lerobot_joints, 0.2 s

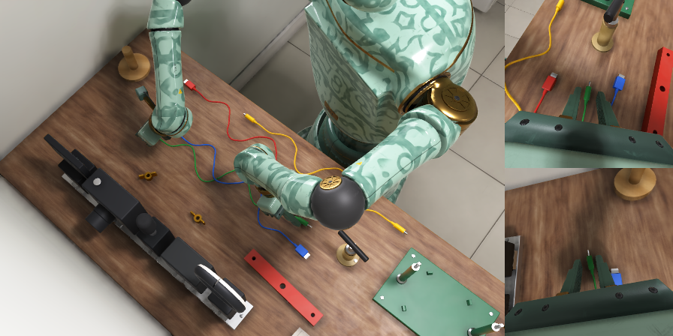R joints 113 15 -131 86 -128 93 -69, 587 -219 42, 24 -52 -82, -92 -40 -1, 26. L joints 118 14 -134 108 -102 99 -15, 385 194 39, -25 53 -81, 90 43 0, 29. Torso joints 253. Base. Camera 644 490 1268, -17 -35 -92, -85 52 -4
{"right_j1.pos": 113.4, "right_j2.pos": 15.4, "right_j3.pos": -131.4, "right_j4.pos": 85.7, "right_j5.pos": -128.3, "right_j6.pos": 92.5, "right_j7.pos": -68.8, "right_grip.pos": 24, "left_j1.pos": 117.8, "left_j2.pos": 14.1, "left_j3.pos": -133.8, "left_j4.pos": 108.2, "left_j5.pos": -102.5, "left_j6.pos": 98.6, "left_j7.pos": -14.6, "left_grip.pos": 26, "t1.pos": 253.4, "forward.pos": 0.0, "left.pos": 0.0, "turn_left.pos": 0.0}

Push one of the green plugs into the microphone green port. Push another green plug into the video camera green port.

{"right_j1.pos": 110.5, "right_j2.pos": 15.1, "right_j3.pos": -131.9, "right_j4.pos": 84.1, "right_j5.pos": -129.5, "right_j6.pos": 90.8, "right_j7.pos": -67.4, "right_grip.pos": 24, "left_j1.pos": 114.0, "left_j2.pos": 14.5, "left_j3.pos": -133.4, "left_j4.pos": 106.7, "left_j5.pos": -105.6, "left_j6.pos": 98.8, "left_j7.pos": -13.8, "left_grip.pos": 26, "t1.pos": 255.2, "forward.pos": 0.1, "left.pos": 0.0, "turn_left.pos": 0.0}
